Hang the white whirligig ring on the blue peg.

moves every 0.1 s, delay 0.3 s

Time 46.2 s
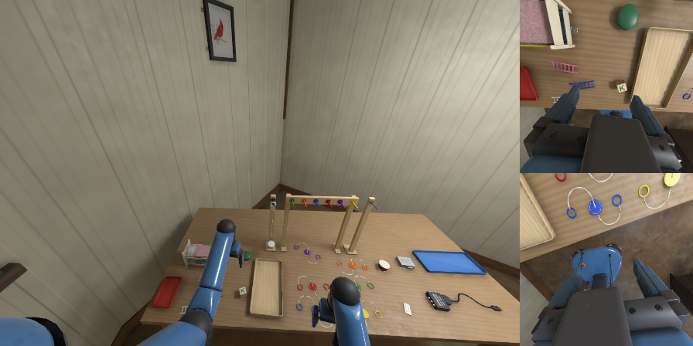C529 R559696317500600500598500480094e553663242 L463697377500600500598500480094e453650299

hold
L503497501502499499500
L508492503506498497495
L515484504510497495500
L522476506514496494490
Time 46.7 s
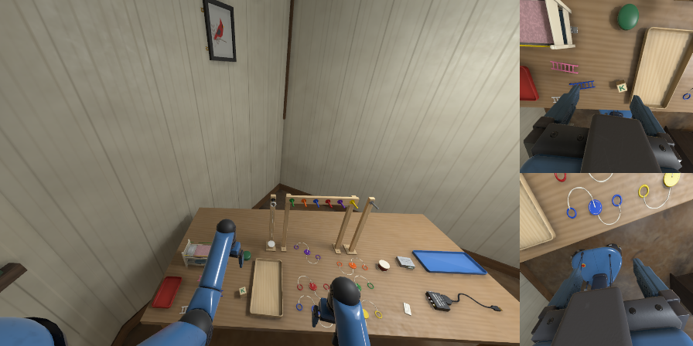C529 R559697317500600500598500480094e553663242 L463696377501600501598500481094e453650298

L528469509516495493500
L533464510516495493495
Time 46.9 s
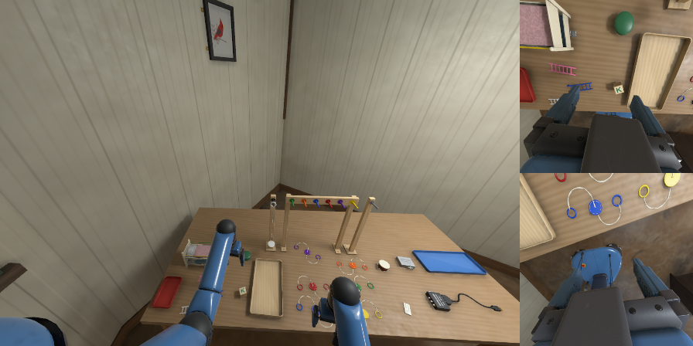C529 R559697317500600500598500480094e553663242 L467693378504600508598497483089e453652296

L535461510516495493500
L535461510516495492496
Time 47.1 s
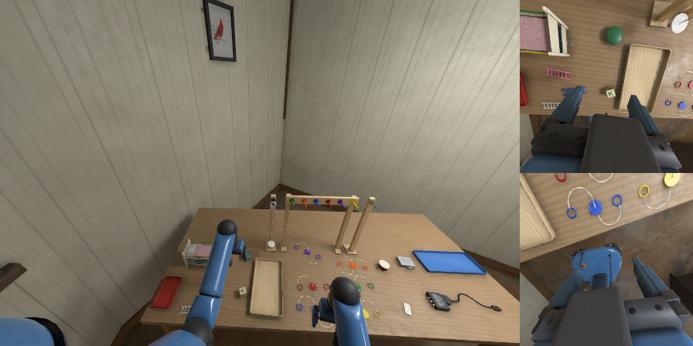C529 R559697317500600500598500480094e553663242 L473686380509597521599494486084e454653293

L534461511516495492500
L534460512516495492495
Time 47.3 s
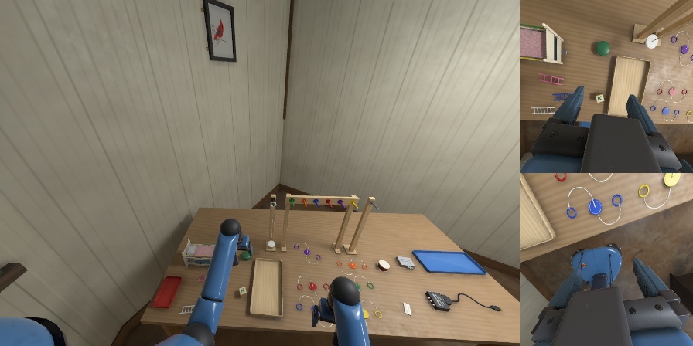C529 R559697317500600500598500480094e553663242 L480678383513594533599491489079e456654292

L534460512517495492500
L534460513517494493495
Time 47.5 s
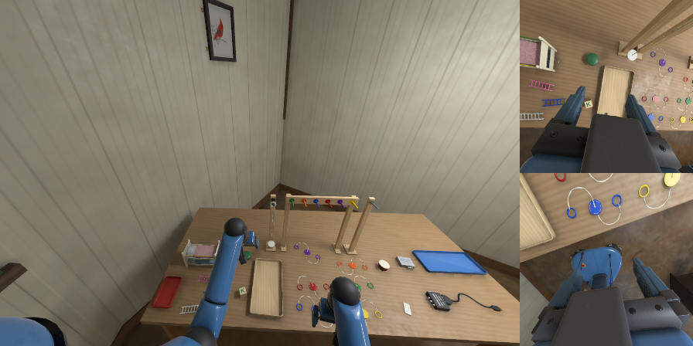C529 R559697317500600500598500480094e553663242 L488669385516588545599486492075e458654291

L534460515516495493500
L534460517516495493496
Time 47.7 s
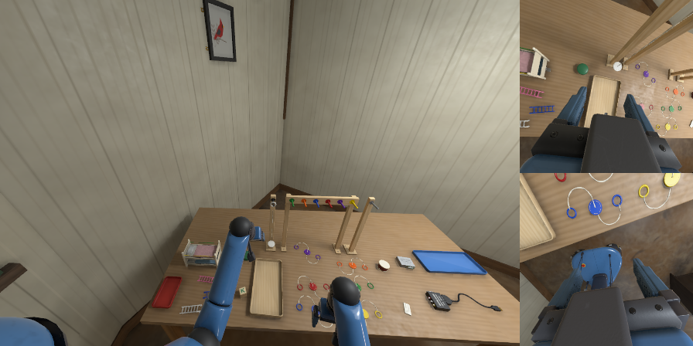C529 R559697317500600500598500480094e553663242 L495660388519581556598481493070e461654290

L531466518514496494500
L526472520510497495500
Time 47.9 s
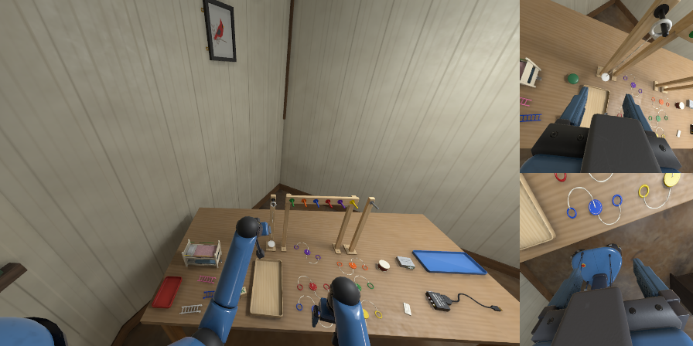C529 R559697317500600500598500480094e553663242 L503651391521572566597477495065e464653291

L518480519
L510490516502500499500
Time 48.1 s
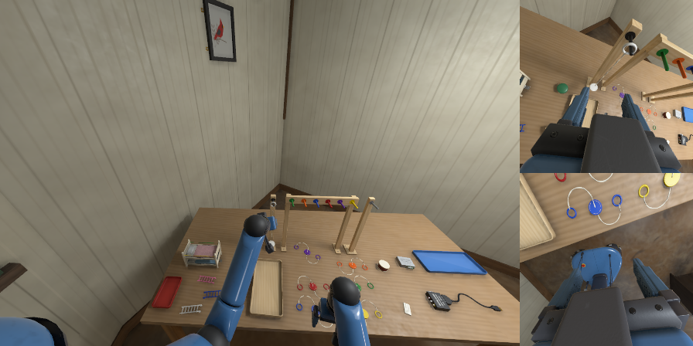C529 R559697317500600500598500480094e553663242 L510644395522563574596473495061e467651292

L503497511
hold
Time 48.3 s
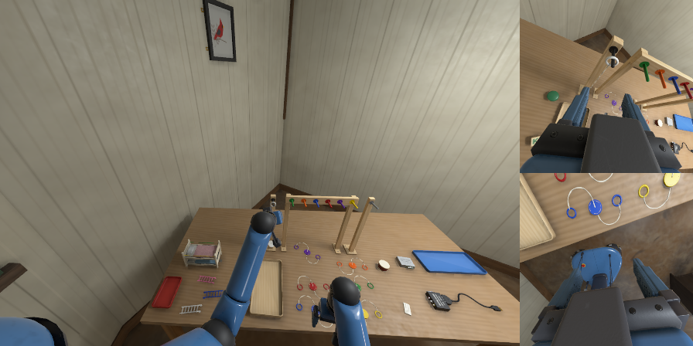C529 R559697317500600500598500480094e553663242 L514639399522560577595471496061e470649296

hold
hold
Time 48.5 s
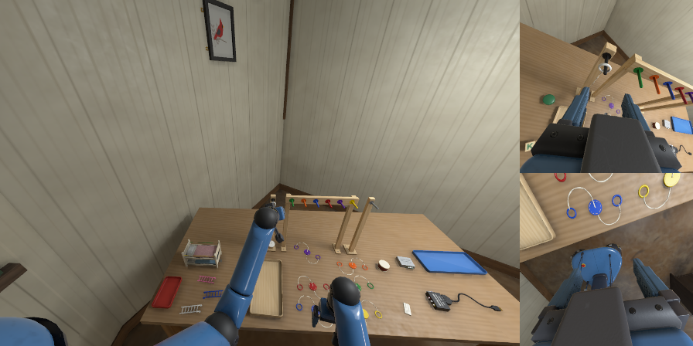C529 R559697317500600500598500480094e553663242 L515638402522559577595470495061e471647297

hold
hold
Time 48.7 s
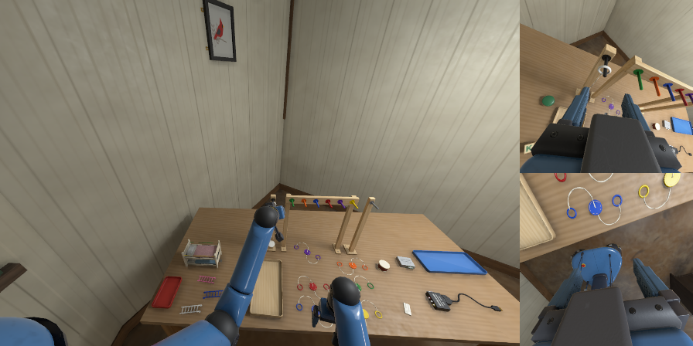C529 R559697317500600500598500480094e553663242 L515638402522559577595470495061e471647297

L500501506500500500496
L498503514500500500490
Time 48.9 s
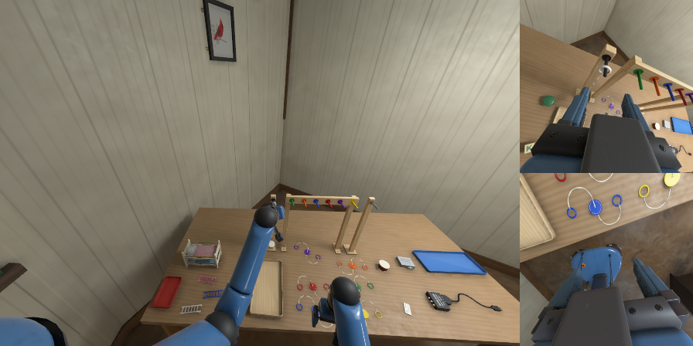C529 R559697317500600500598500480094e553663242 L515638402522559577595470495061e471647298

L497504523
L497504529500500500486
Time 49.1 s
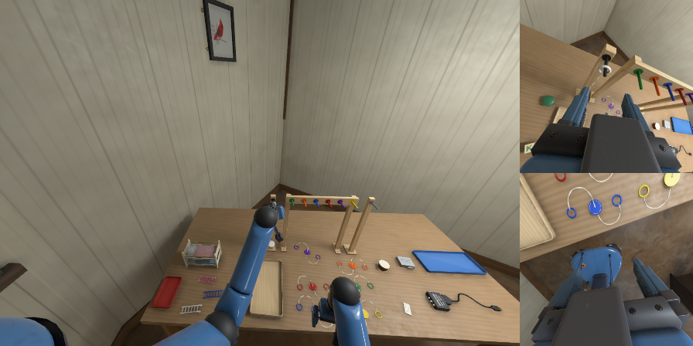C529 R559697317500600500598500480094e553663242 L515638403522559577595470495061e471647298

L498505527
L499504522
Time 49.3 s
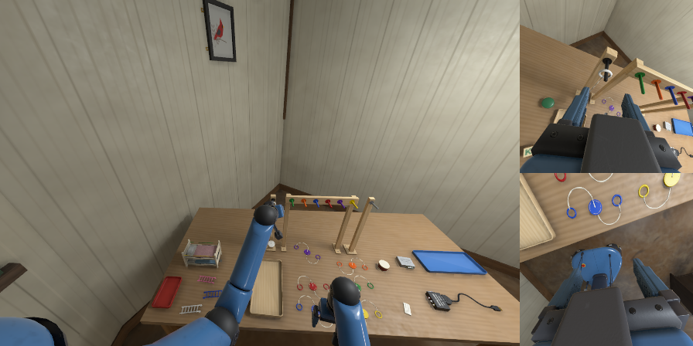C529 R559697317500600500598500480094e553663242 L515639406522559577595470495059e471646299

L500502517
L500500512
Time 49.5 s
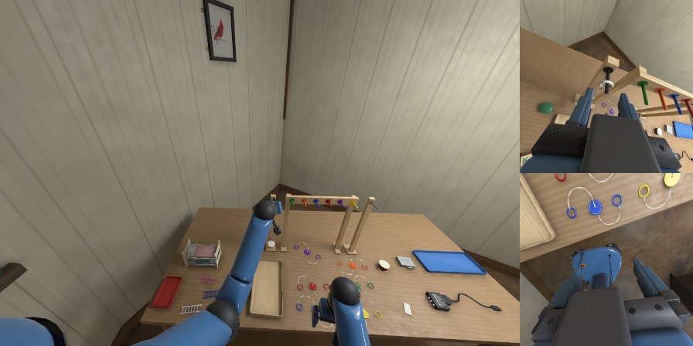C529 R559697317500600500598500480094e553663242 L514641414522559577595470495047e471642304

L500500506
L500500502500500500497
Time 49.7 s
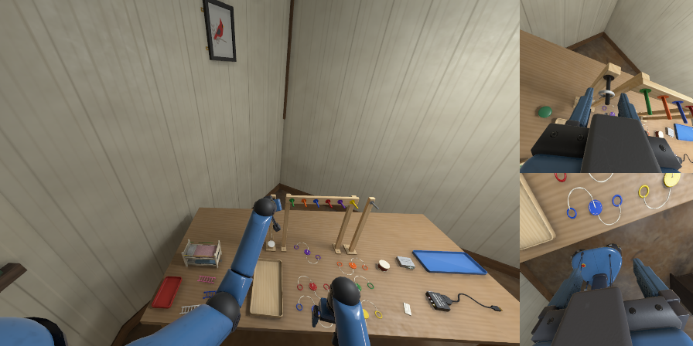C529 R559697317500600500598500480094e553663242 L514641418522559577595471495047e472640307

hold
L500499499500500500460
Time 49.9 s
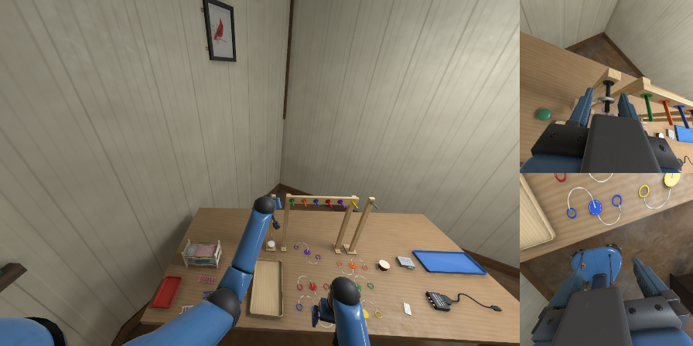C529 R559697317500600500598500480094e553663242 L514641420522559577595471495047e472640308

L500499499500500500460
L500500500500500500460
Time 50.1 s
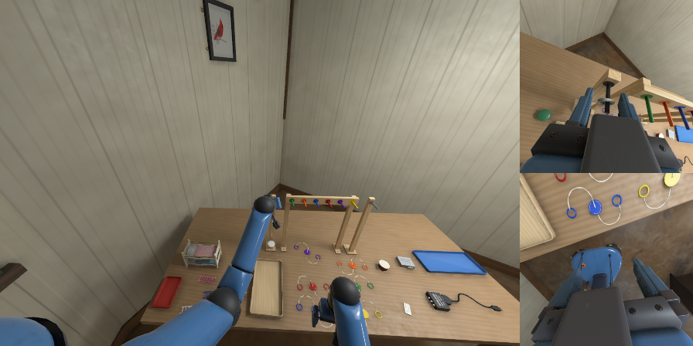C529 R559697317500600500598500480094e553663242 L514641420522559577595471495047e472639308

L500500500500500500468
hold
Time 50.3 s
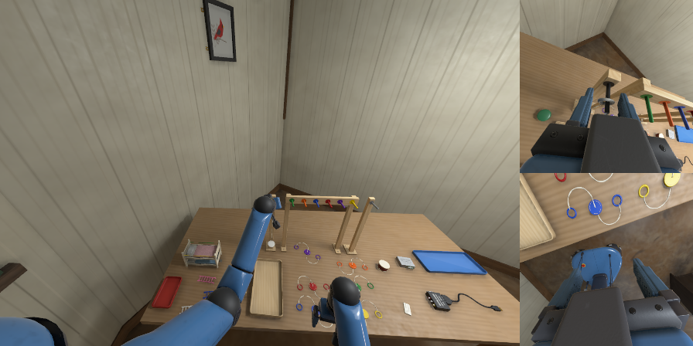C529 R559697317500600500598500480094e553663242 L514641420522559577595471495032e472639308

hold
hold
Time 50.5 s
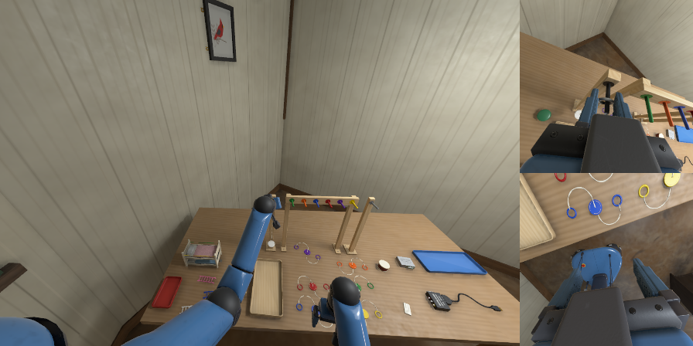C529 R559697317500600500598500480094e553663242 L514641420522559577595471495029e472639308

hold
L500496493
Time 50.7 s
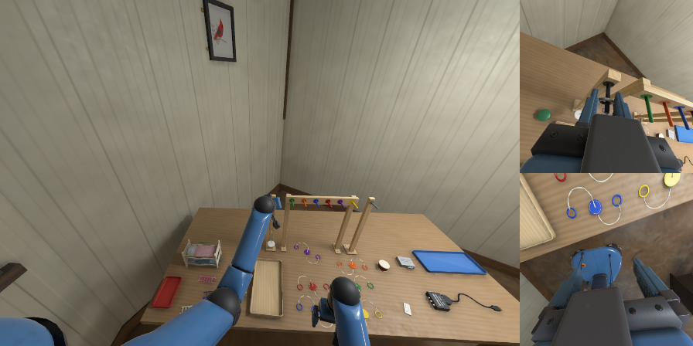C529 R559697317500600500598500480094e553663242 L514641420522559577595471495029e472639308

L500493487
L500493484
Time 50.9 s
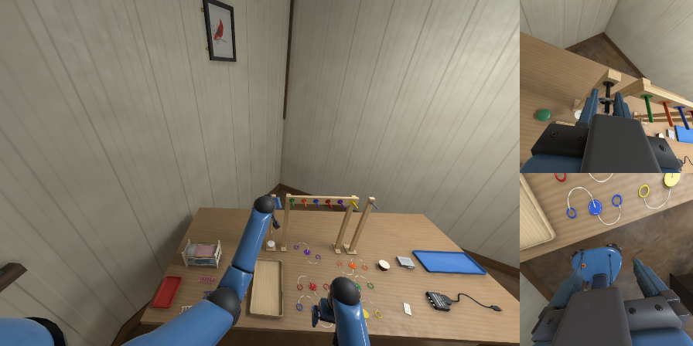C529 R559697317500600500598500480094e553663242 L514641420522559577595471495029e472639308

L499495484
L499497485
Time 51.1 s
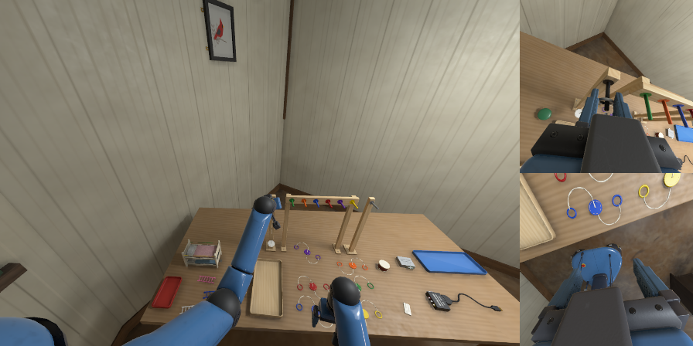C529 R559697317500600500598500480094e553663242 L514640417522559577595471495029e472641306

L500498485
L507498485
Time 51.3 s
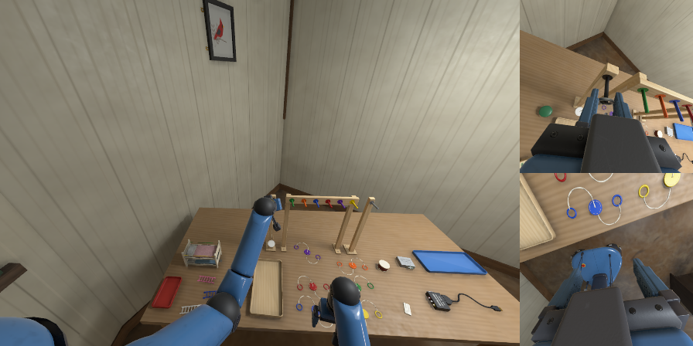C529 R559697317500600500598500480094e553663242 L514639414522559577595470495029e471642305

L516497484
L524497482
